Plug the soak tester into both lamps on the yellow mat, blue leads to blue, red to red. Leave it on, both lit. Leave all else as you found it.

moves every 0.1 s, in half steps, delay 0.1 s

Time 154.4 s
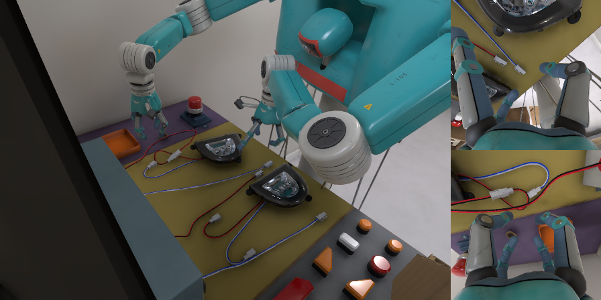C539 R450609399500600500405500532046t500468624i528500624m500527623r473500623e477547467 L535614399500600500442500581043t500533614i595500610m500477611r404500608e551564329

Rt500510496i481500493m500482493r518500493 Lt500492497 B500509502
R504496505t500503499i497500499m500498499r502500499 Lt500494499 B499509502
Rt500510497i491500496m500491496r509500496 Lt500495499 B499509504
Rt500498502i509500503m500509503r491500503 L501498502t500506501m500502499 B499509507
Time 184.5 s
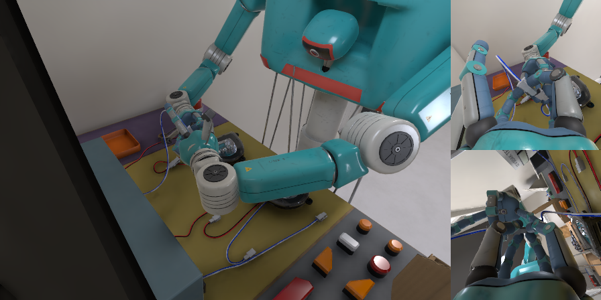C539 R491595373541493409590519539010t500484624i509500621m500508621r486500623e496586489 L484587371465509593576445534008t500510610i576500621m500489609r423500621e571566338

L503496500507494499500
L504496499513486500500
L504496499517482502500
L503496500514484501500
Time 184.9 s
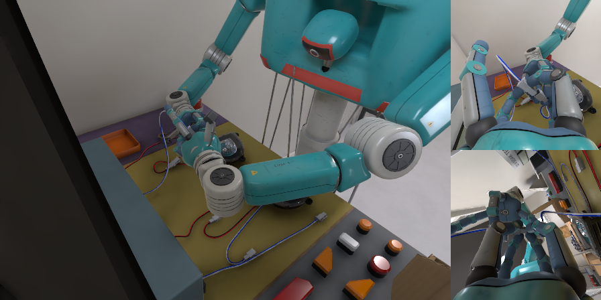C539 R491595373541493409590520539010t500484624i509500621m500508621r486500623e496586489 L484587371457502590573442536008t500510610i576500621m500489609r423500621e576571339

L503498503508490501500
L501502504
L501506507
L501506507501500502500
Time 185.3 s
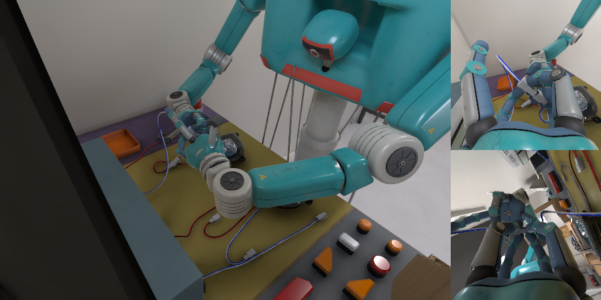C539 R491595373541493409590519539010t500484624i509500621m500508621r486500623e496586489 L484588372453498588572441537008t500510610i576500621m500489609r424500621e578574341

L503506503511492507500
L507504499519486510500
L507502499515490509500
hold
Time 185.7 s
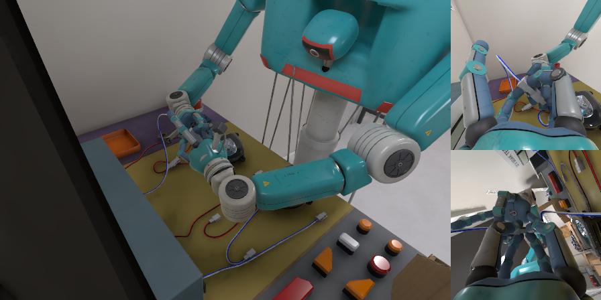C539 R491595373541493409590519539010t500484624i509500621m500508621r486500623e496586489 L485589372448487584573442536008t500510610i576500621m500489609r424500621e580577344

hold
hold
hold
L503502503t500487489m500520484
L505504503t500486489m500521483
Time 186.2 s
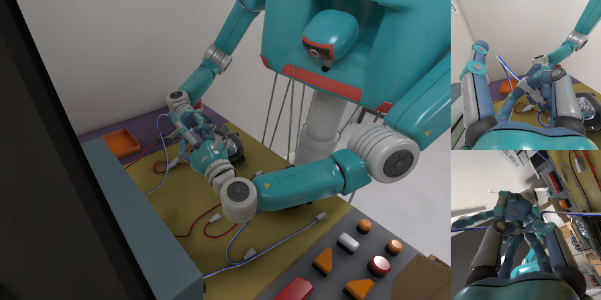C539 R491595373541493409590519539010t500484624i509500621m500508621r486500623e496586489 L485589372448487584573442536008t500510610i576500621m500489609r424500621e580577345

L507506505
L507508505
L507510505
L507510505
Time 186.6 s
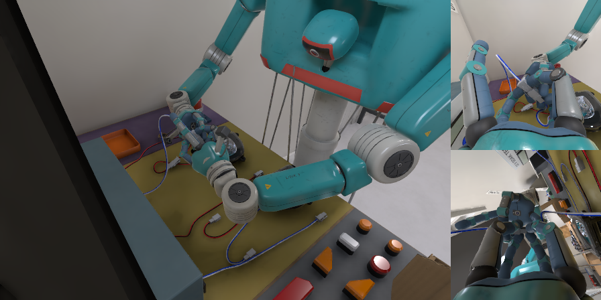C539 R491595373541493409590519539010t500484624i509500621m500508621r486500623e496586489 L486591372448487584573442536008t500510610i576500621m500489609r424500621e581578345

hold
Lm500519484
hold
hold
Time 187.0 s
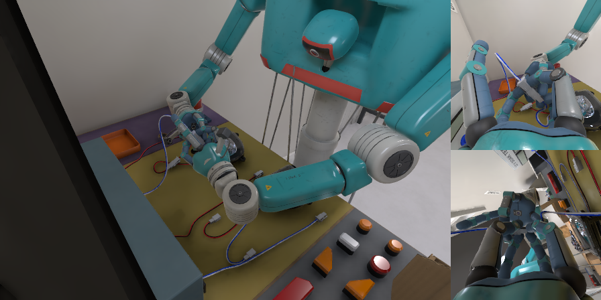C539 R491596374541494409590519539011t500484624i510500621m500508621r486500623e496586489 L486591373448487584573442536008t500511610i576500621m500489609r424500621e581578345

L501500502
L500496500
L499492498
L497490497
hold
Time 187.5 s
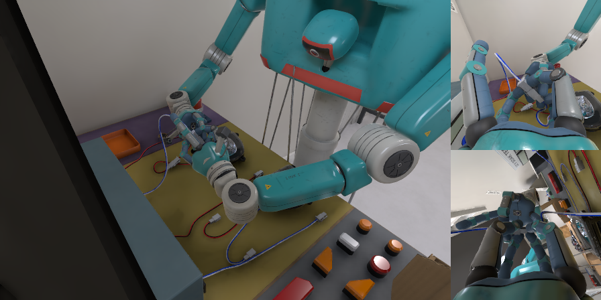C539 R491595373541493409590519539011t500484624i509500621m500508621r486500623e496586489 L486590372448487584573442536008t500510610i576500621m500489609r424500621e581577345

hold
hold
L498494501
L497492500
L497492500
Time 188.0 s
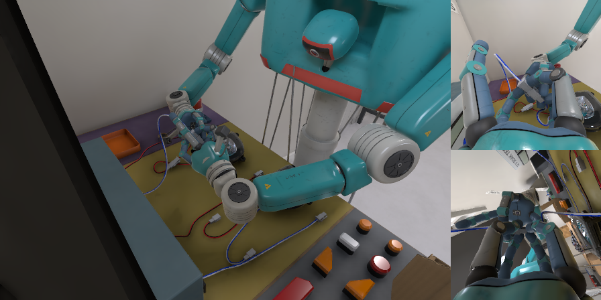C539 R491595373541493409590519539010t500484624i509500621m500508621r486500623e496586489 L485590372448487584573442536008t500510610i576500621m500489609r424500621e581577345

Lm500519485
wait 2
L501498502
L503500503t500490492m500515489
L503500503t500496498m500506497
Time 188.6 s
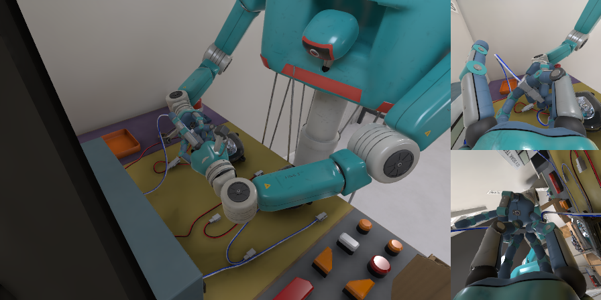C539 R490595373541493409590519539010t500484624i509500621m500508621r486500623e496586489 L485590372448487584573442536008t500510610i576500621m500489609r424500621e581577345

Lt500501500m500499500
L501498502t500502500m500498500
Lt500503499m500498499
Lt500503499m500497499
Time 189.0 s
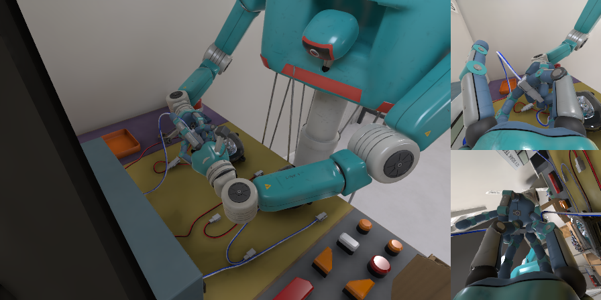C539 R491595373541493409590519539010t500484624i509500621m500508621r486500623e496586489 L485590372448487584573442536013t500513611i576500621m500487610r424500621e581577345

Lt500510501i509500495m500489501r491500495
Lt500511501i514500492m500491502r486500492
Lt500507501
Lt500502500i513500492m500497501r487500492
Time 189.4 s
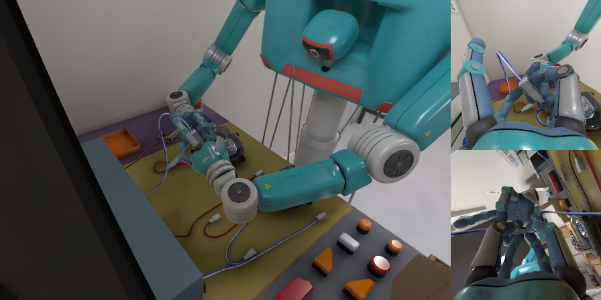C539 R491595373541493409590519539010t500484624i509500621m500508621r486500623e496586489 L485590372448487584573442536031t500523611i585500617m500479610r415500617e581577345

L503498497i509500494r491500494
L512496477t500499500i506500495r494500495
L523494453
R500498500500498503500 L541498430i501500499r499500499
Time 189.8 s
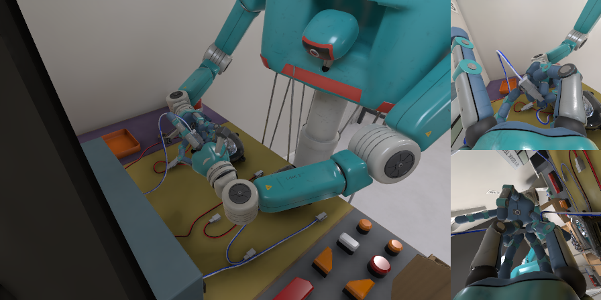C539 R491595373541493409590519539010t500484624i509500621m500508621r486500623e496586489 L487590369448487584573442536033t500523611i595500610m500477611r405500610e583578342

R499500498499494506500 L551502420i502500498r498500498
R494504499494482518500 L542502440500498497500i502500498r498500498
R488508502490470532500 L526502471498496491500i503500497r497500497
R483510504489464537500 L515504490495494484500r498500498
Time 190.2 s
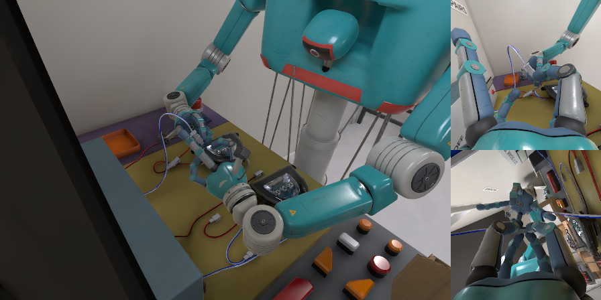C539 R490596373550495413584529546010t500484624i509500621m500508621r486500623e491585484 L496591355447488584571441537033t500523611i593500612m500477611r407500612e591580336

R484510505490464539500 L515504496492492478500i503500497r498500498
R485510504489464540500 L516504497494488474500e542520497
R484510503490464542500 L514504499493488472500r498500498
R483512504492466540500 L511502501493488472500r495500496
